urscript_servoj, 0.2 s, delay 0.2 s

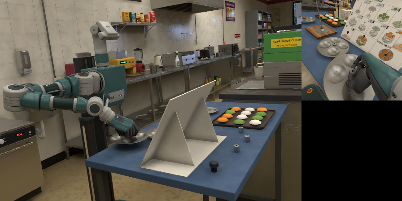R joints 77 97 -94 140 -96 35 -153, 341 -183 42, -14 38 -91, 93 36 0, 7, tips 18 31 107, 18 62 109, 7 44 64, -10 41 57, -21 41 52. Torso joints 632. Base. Camera 1125 -1084 440, -57 80 -20, 82 56 -9
servoj([1.3381, 1.6990, -1.6365, 2.4423, -1.6707, 0.6113, -2.6720])
rq_move(237)
set_thumb([0.018, 0.031, 0.107])
set_index([0.018, 0.062, 0.109])
set_middle([0.007, 0.044, 0.064])
set_ring([-0.010, 0.041, 0.057])
set_little([-0.021, 0.041, 0.052])
set_torso([0.632])
set_base([0.000, 0.000, 0.0000])

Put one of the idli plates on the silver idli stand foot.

servoj([1.3837, 1.5388, -1.5590, 2.4591, -1.7840, 0.7153, -2.4070])
rq_move(255)
set_thumb([0.019, 0.039, 0.102])
set_index([0.020, 0.051, 0.103])
set_middle([0.007, 0.045, 0.062])
set_ring([-0.010, 0.042, 0.056])
set_little([-0.021, 0.042, 0.051])
